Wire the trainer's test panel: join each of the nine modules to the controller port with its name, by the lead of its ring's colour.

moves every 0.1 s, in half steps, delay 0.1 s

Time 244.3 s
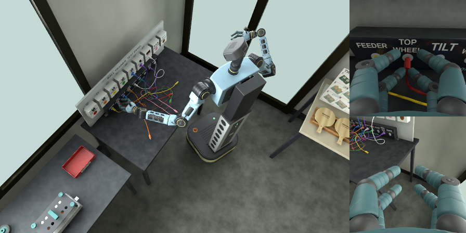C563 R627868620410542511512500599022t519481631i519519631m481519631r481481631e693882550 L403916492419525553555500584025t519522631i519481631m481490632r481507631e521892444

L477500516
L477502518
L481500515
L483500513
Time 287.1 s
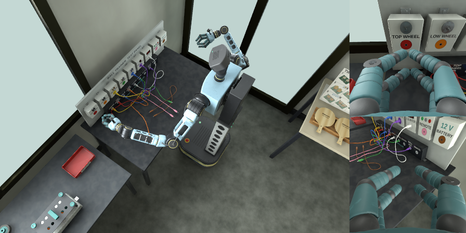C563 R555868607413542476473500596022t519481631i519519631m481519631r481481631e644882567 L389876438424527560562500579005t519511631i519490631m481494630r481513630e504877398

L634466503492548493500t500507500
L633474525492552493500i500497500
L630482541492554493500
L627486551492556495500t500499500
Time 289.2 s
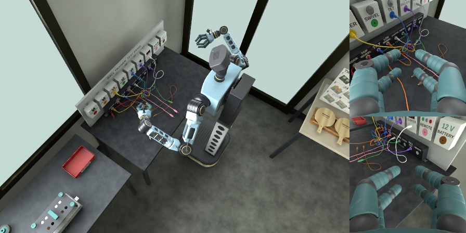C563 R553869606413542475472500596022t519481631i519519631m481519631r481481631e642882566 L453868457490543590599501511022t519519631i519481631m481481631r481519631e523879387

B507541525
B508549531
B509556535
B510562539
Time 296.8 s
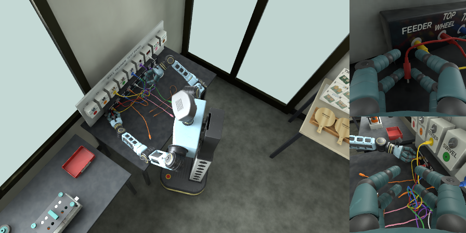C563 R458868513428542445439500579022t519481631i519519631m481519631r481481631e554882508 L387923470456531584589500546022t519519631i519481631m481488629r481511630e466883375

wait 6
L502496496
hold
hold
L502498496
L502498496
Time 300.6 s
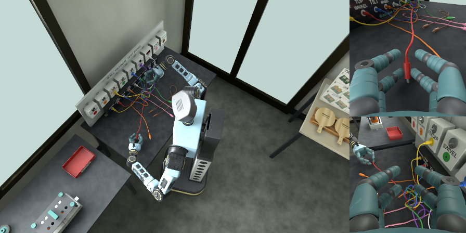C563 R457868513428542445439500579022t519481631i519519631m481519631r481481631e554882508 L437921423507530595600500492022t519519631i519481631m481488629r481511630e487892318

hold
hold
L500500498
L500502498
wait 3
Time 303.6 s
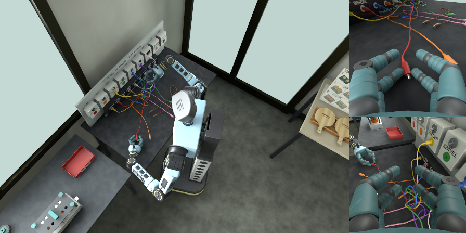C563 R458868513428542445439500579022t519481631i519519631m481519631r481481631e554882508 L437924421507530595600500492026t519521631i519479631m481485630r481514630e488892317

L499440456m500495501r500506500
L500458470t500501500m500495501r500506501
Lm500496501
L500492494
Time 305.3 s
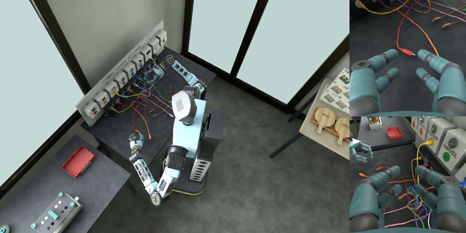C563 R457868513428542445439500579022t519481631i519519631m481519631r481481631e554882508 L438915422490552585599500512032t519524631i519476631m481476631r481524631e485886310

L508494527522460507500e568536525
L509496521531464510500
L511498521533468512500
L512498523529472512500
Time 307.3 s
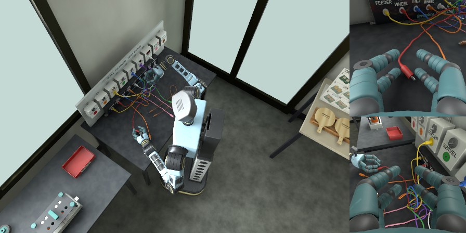C563 R458868513428542445439500579022t519481631i519519631m481519631r481481631e554882508 L437924437452531582586500550027t519522631i519478631m481478631r481521631e508900330

hold
hold
hold
hold
hold
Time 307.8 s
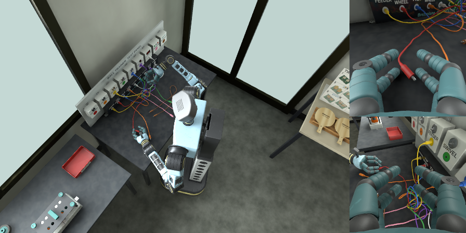C563 R458868513428542445439500579022t519481631i519519631m481519631r481481631e554882508 L437925438452531582586500550029t519522631i519477631m481478631r481522631e507900331

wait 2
Lm500515499r500485499
Lm500516498r500484498
Lm500514498r500486498
L502502498m499502500r499498500
Lm497499501r496501501
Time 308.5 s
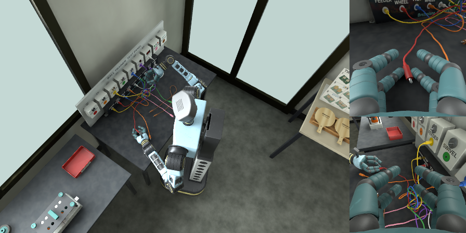C563 R458868513428542445439500579022t519481631i519519631m481519631r481481631e554882508 L436925438452530582586500550029t519522631i519477631m481487631r481513631e507900331

Lm497498501r496502500
Lm497496501r496503501
Lm497494501r496505501
L500502498500500500500m497492502r496506502
Lm497491502r496508502
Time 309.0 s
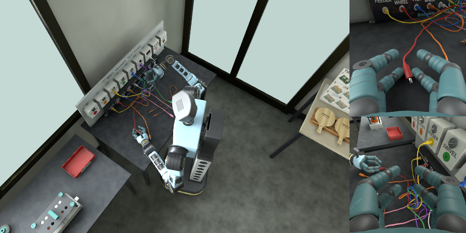C563 R458868513428542445439500579022t519481631i519519631m481519631r481481631e554882508 L437925438452530582586500550029t519522631i519477631m481485632r481515632e508900331

Lm497491502r496507502
Lm497492502r496507502
Lm497494501r496506501
hold
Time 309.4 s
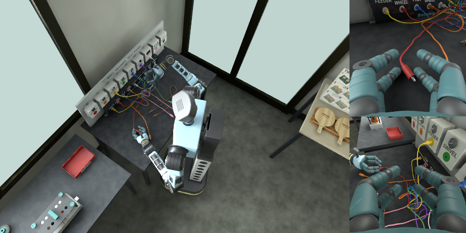C563 R458868513428542445439500579022t519481631i519519631m481519631r481481631e554882508 L437925438452530582586500551029t519522631i519477631m481479633r481519633e508900331

Lm500507498r500492498
Lm500520494r500480493
hold
Lm500510498r500490497
Lm497505499r498493498
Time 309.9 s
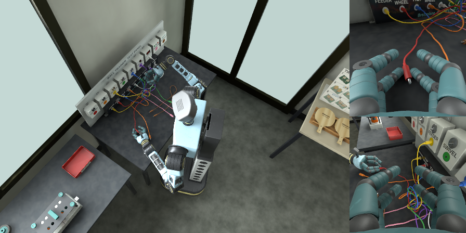C563 R458868513428542445439500579022t519481631i519519631m481519631r481481631e554882508 L436925438452530582586500551029t519522631i519477631m481486632r481511630e508900331

Lm496504499r498493498
Lm496503499r498493497
Lm495503499r498494497
Lm495502500r498494497
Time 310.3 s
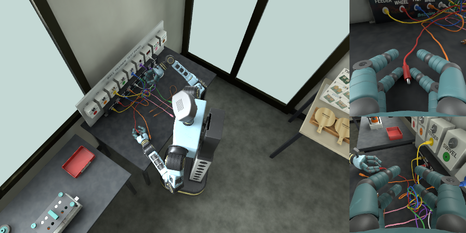C563 R458868513428542445439500579022t519481631i519519631m481519631r481481631e554882508 L437925438452530582586500551029t519522631i519477631m481485632r481511631e508900331

Lm495501500r498495498
Lm495500500r499495498
Lm495499501r499496499
Lm495498501r499496499
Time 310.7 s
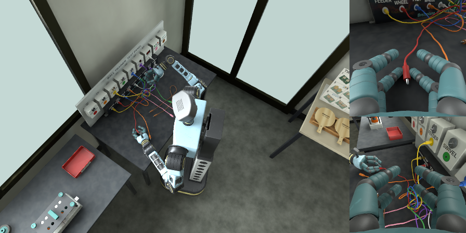C563 R458868513428542445439500579022t519481631i519519631m481519631r481481631e554882508 L437925438452530582586500551029t519522631i519477631m481484632r481510630e508900331

Lm495497501r499497499
Lm495496501r499496498
Lm495495501r499495498
Lm495494501r499495498
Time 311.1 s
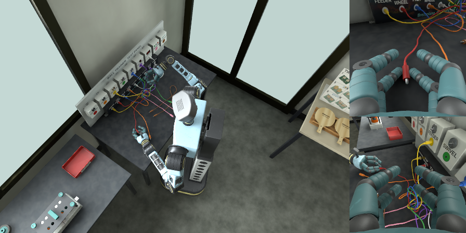C563 R458868513428542445439500579022t519481631i519519631m481519631r481481631e554882508 L437925438452530582586500550029t519522631i519477631m481483633r481510630e508900331

Lm495494501r499495498
Lm495493502r499496499
Lm495493502r499497499
Lm495493502r499498499
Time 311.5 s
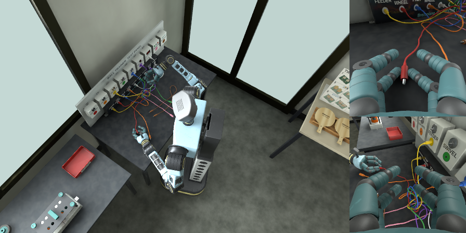C563 R458868513428542445439500579022t519481631i519519631m481519631r481481631e554882508 L437925438452530582586500550029t519522631i519477631m481480633r481507629e508900331

Lm495492501r499499499
Lm500517494r500486493
Lr500485493
Lm500517495
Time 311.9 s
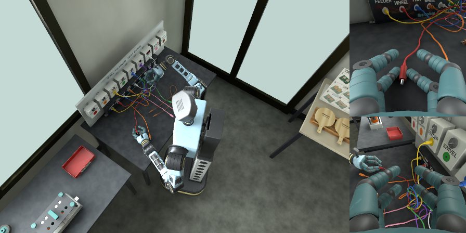C563 R458868513428542445439500579022t519481631i519519631m481519631r481481631e554882508 L436925438452530582586500551029t519522631i519477631m481480633r481504628e508900331

Lm499516495r500489494
L502496496498502498500m499516495
L502488494496508498500m499516495
L503480492492516495500m499516495
L501476488488526493500m499516495
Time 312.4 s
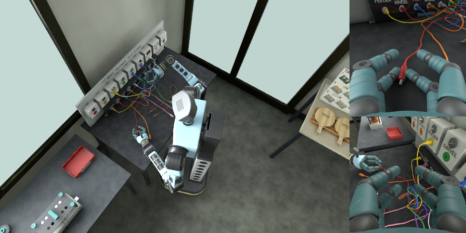C563 R458868513428542445439500579022t519481631i519519631m481519631r481481631e554882508 L437925438453531582587500550029t519522631i519477631m481480633r481503628e507900331

L501480486481532491500m498516495
L501484484477536490500
L503488482473538490500
L505490482472540492500
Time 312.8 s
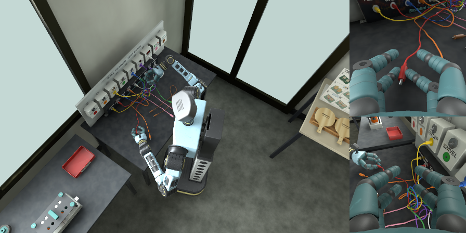C563 R458868513428542445439500579022t519481631i519519631m481519631r481481631e554882508 L437922437466540585593500537029t519522631i519477631m481480633r481503628e495897324

L505492482474542494500
L505494480478544495500
L505494478486546497500
L506496476496548498500
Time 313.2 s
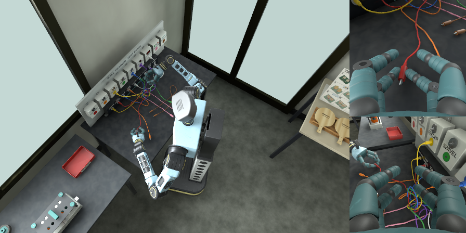C563 R458868513428542445439500579022t519481631i519519631m481519631r481481631e554882508 L438921434486552584599501516029t519522631i519477631m481480633r481503628e480890320

L506496474508548499500
L506496474518546499500
L506498474524544498500
L508500476528540496500
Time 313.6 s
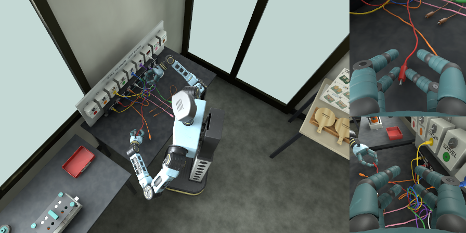C563 R458868513428542445439500579022t519481631i519519631m481519631r481481631e554882508 L439921431507552585600500491029t519522631i519477631m481480633r481503627e473885318

L507506482530538494500
L507510490531538492500
L508516503527534492500
L509522515518528495500
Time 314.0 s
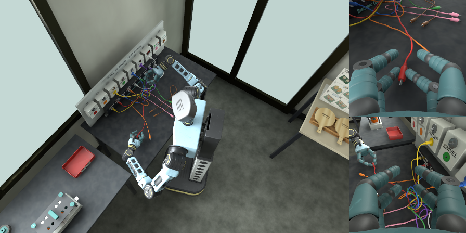C563 R458868513428542445439500579022t519481631i519519631m481519631r481481631e554882508 L440922428527539588596500471029t519522631i519477631m481480633r481503627e473887321

L509520521510520497500
L505514514
hold
hold
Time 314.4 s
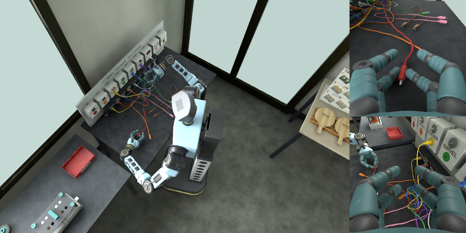C563 R457868513428542445439500579022t519481631i519519631m481519631r481481631e554882508 L442924430539531587591500459029t519522631i519477631m481480633r481503627e472889329

hold
L502500498
hold
Lm500508498r500494497
Lm500501500r500501500
Lt500502500i500498500m500498500r500502500
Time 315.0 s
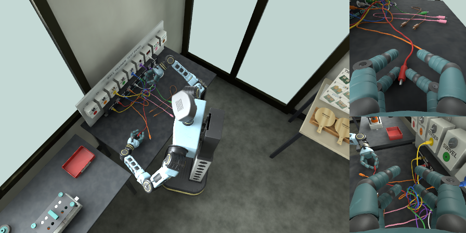C563 R458868513428542445439500579022t519481631i519519631m481519631r481481631e554882508 L442925431540531586591500458029t519522631i519477631m481480633r481503628e471889329

Lt500499500i500501500
hold
Lt500498500
L498492494
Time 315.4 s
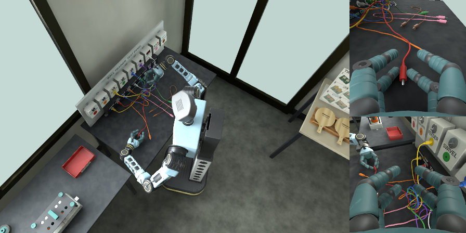C563 R458868513428542445439500579022t519481631i519519631m481519631r481481631e554882508 L442925431540531586591500458028t519522631i519477631m481478634r481506628e471889329

L495480486
L488460471e492482471
L483440459m500500499e491474459
L483440457e491474459
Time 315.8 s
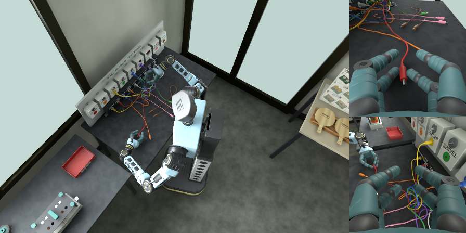C563 R458868513428542445439500579022t519481631i519519631m481519631r481481631e554882508 L441923429540531586591500458027t519521631i519478631m481477634r481506628e471889328

L488456469502500500500
L495476484
hold
hold
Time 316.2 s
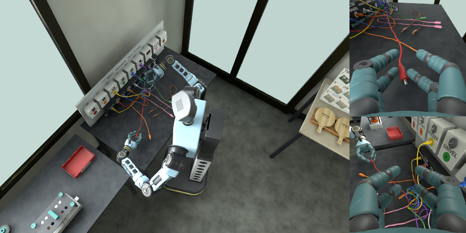C563 R458868513428542445439500579022t519481631i519519631m481519631r481481631e554882508 L439915424539531587591500458027t519521631i519478631m481476633r481506628e470885322

Lm500502500
hold
hold
Lr500499499
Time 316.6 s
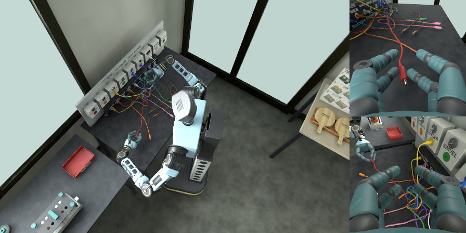C563 R458868513428542445439500579022t519481631i519519631m481519631r481481631e554882508 L439915424540531587591500458027t519521631i519478631m481477633r481506628e470885322

Lm500502500
hold
hold
hold
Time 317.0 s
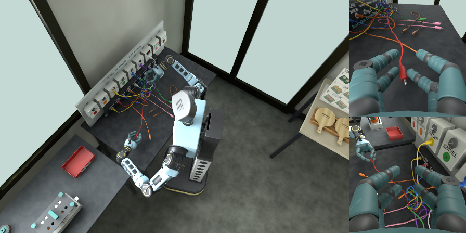C563 R458868513428542445439500579022t519481631i519519631m481519631r481481631e554882508 L439915424540531587591500458027t519521631i519478631m481477633r481506628e470885322

L505516508m500502500
L511534517
L514548525r500498500
L516550525
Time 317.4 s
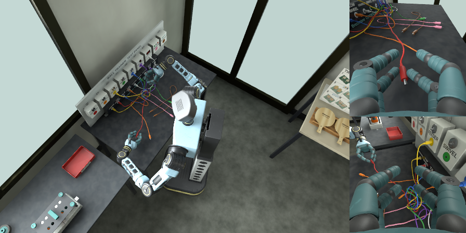C563 R458868513428542445439500579022t519481631i519519631m481519631r481481631e554882508 L439917425540531587591500458027t519521631i519478631m481477633r481506627e470886323

L512540523
L511530515
L507518509r500499499
hold
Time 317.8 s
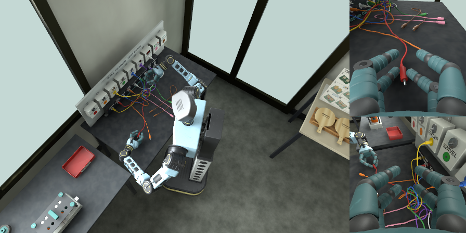C563 R458868513428542445439500579022t519481631i519519631m481519631r481481631e554882508 L441923429540530587591500458027t519521631i519478631m481478633r481505628e471889328

hold
hold
hold
hold
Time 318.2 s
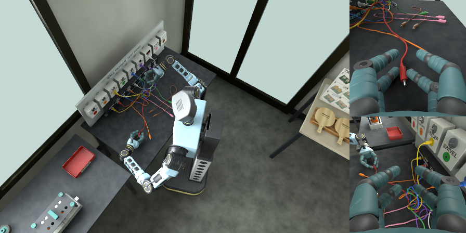C563 R458868513428542445439500579022t519481631i519519631m481519631r481481631e554882508 L441925429540531587591500458027t519521631i519478631m481478633r481505627e471889328

Lt500505500i500494500m500493499r500510501
Lt500506500m500492497r500521502
Li500495500r500522503
Li500498500m500498498r500514502
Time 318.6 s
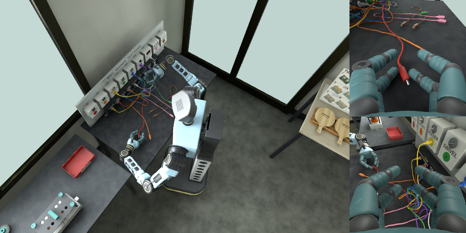C563 R458868513428542445439500579022t519481631i519519631m481519631r481481631e554882508 L441925429540531587591500458034t519525631i519475631m481474633r481513628e471889328

Lm500501500
Lr500502501
hold
Lm500501500
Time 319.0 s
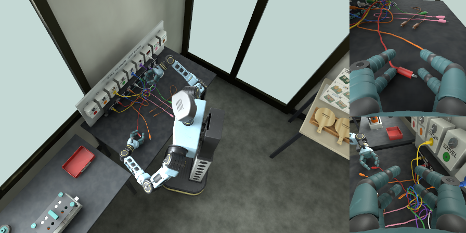C563 R458868513428542445439500579022t519481631i519519631m481519631r481481631e554882508 L441925429540531587591500458038t519527631i519473631m481472631r481527631e471889328

L500496496
L495484488
L490466475
L485446461
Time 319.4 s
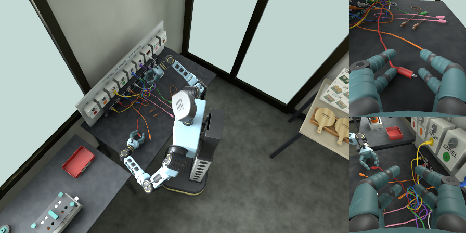C563 R458868513428542445439500579022t519481631i519519631m481519631r481481631e554882508 L441924429540531587591500458038t519527631i519473631m481472631r481527631e471889328

L483438457
L486450465
hold
hold
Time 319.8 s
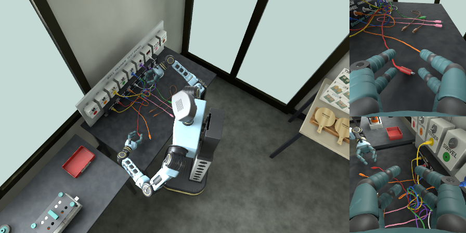C563 R458868513428542445439500579022t519481631i519519631m481519631r481481631e554882508 L439916423539531587591500459038t519527631i519473631m481472631r481527631e471886323

hold
hold
hold
L502472498t500496500i500505500m500505500r500495500
L502444498
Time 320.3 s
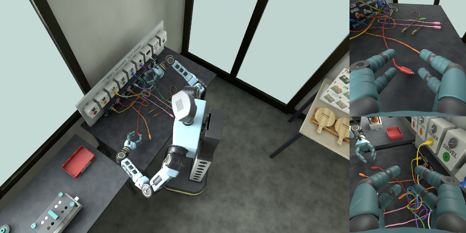C563 R458868513428542445439500579022t519481631i519519631m481519631r481481631e554882508 L438915422540531587591500458038t519527631i519473631m481472631r481527631e470885322

L502408498t500496500i500505500m500505500r500495500e482472475
L502382498t500496500i500505500m500505500r500495500
L502364498t500498500i500501500m500502500r500499500
L500356494t500491497i500515495m500515495r500485495
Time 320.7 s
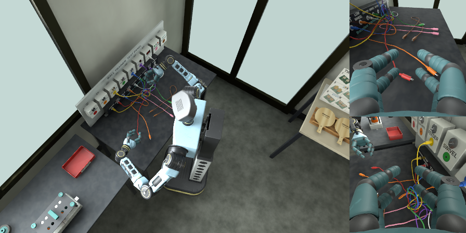C563 R458868513428542445439500579022t519481631i519519631m481519631r481481631e554882508 L438904422539531587591500459028t519522631i519478631m481478631r481522631e468882319

L497356478t500498500i500502500m500502500r500498500
L493364455502500500500t500491497i500515495m500514495r500485495
L487388423502494504500t500502502i500495502m500495502r500505502
L483414395503486510500
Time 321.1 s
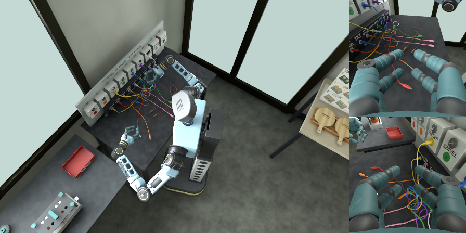C563 R457868513428542445439500579022t519481631i519519631m481519631r481481631e554882508 L437882420539531587591501459014t519517630i519486629m481486629r481514629e465876314

L482446381505476518500e563438396
L484470379508470529500e584428389
L488486387508468535500e594416392
L491494399506468536500e593400404
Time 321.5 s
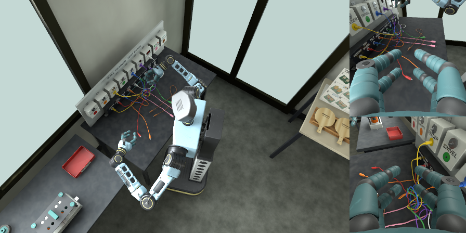C563 R457868513428542445439500579022t519481631i519519631m481519631r481481631e554882508 L434871404527532591595509469021t519519631i519482631m481481631r481518631e472867300

L492496417502472534500e578386421
L494498435500476528500e562396444
L497498450501480522500e556440466
L497498450499480520500e567498483
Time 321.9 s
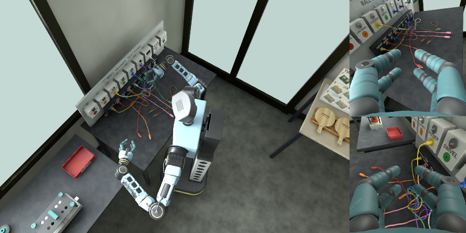C563 R458868512428542445439500579022t519481631i519519631m481519631r481481631e554882508 L432870389505533594595527485021t519519631i519481631m481481631r481519631e485851286

L492498433497472518500e595548494
L486498411495462512500e614566502
L481496394494454500500e616558508
L477496390495452488500e602538509
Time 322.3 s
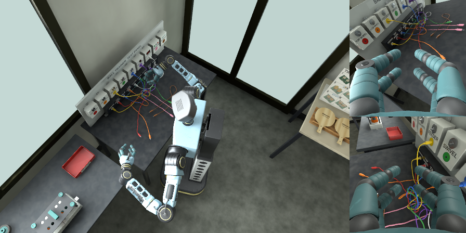C563 R457868513428542445439500579022t519481631i519519631m481519631r481481631e554882508 L430870381490533594593536497021t519519631i519481631m481481631r481519631e498854284

L475496396496456476500
L475496402500460468500
L472496406502462464500
L472494404507464462500e527516510
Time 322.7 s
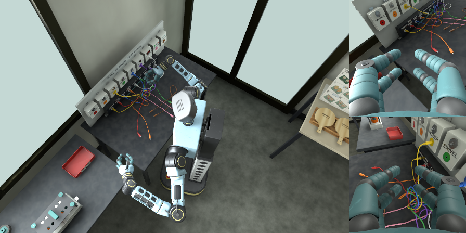C563 R458868513428542445439500579022t519481631i519519631m481519631r481481631e554882508 L426869365472537588594527519021t519519631i519481631m481481631r481519631e511859285

L471494396507466462500e519516509
L473494394508468466500e516512507
L475494398506472472500
L480496414505478482500
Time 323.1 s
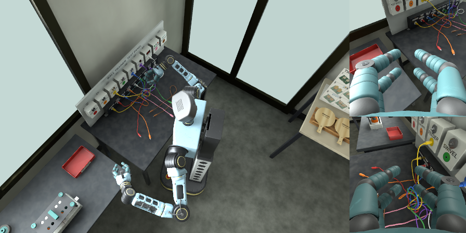C563 R458868513428542445439500579022t519481631i519519631m481519631r481481631e554882508 L422869349463541584593508537021t519519631i519481631m481481631r481519631e515860287

L486496443503486490500
L494498470
hold
hold
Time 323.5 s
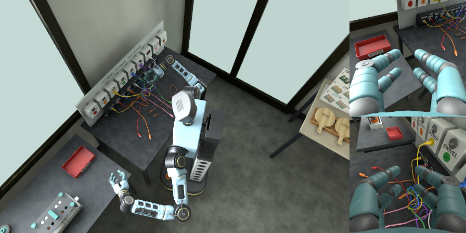C563 R458868512428542445439500579022t519481631i519519631m481519631r481481631e554882508 L419868338459542581589500545021t519519631i519481631m481481631r481519631e516861287

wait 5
L502498502
hold
hold
hold
B500500502
B499501512
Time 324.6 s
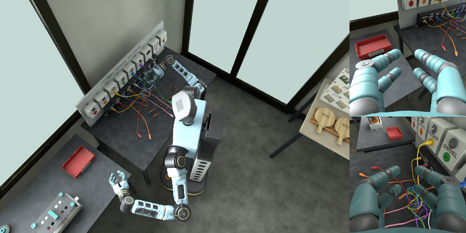C563 R458868512428542445439500579022t519481631i519519631m481519631r481481631e554882508 L419868338458542581589500546021t519519631i519481631m481481631r481519631e516861287

B498502529
L502500498 B497504546
B496505559
B495506566
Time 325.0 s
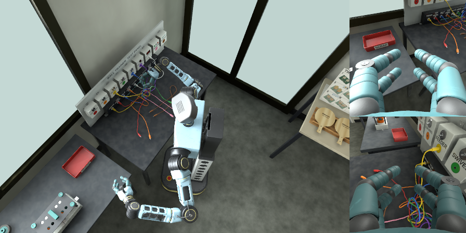C563 R448868503434542438432500573022t519481631i519519631m481519631r481481631e547882508 L426868326451542576584500554021t519519631i519481631m481481631r481519631e525861285

B494506566
B495505560
B496504549
B498502534
